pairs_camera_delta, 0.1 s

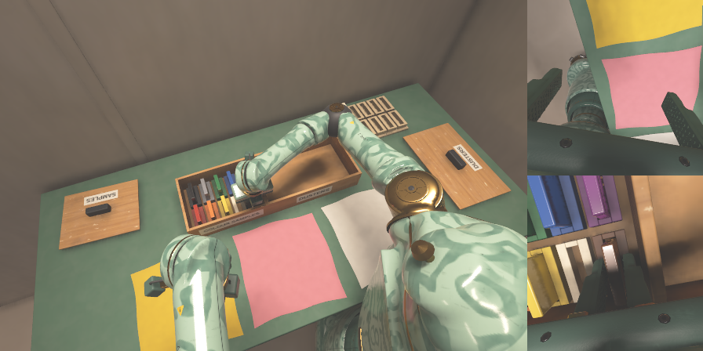R -37 68 938, -5 32 95, 94 -30 15, 19. L -83 234 584, 4 54 84, 9 -84 54, 110. Base. Camera 870, -4 -54 -84

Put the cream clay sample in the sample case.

R: position x=+0 y=-2 z=-3 grip=+8 | L: position x=+0 y=+0 z=+0 | base forward=+0 left=+0 turn_left=+0.0
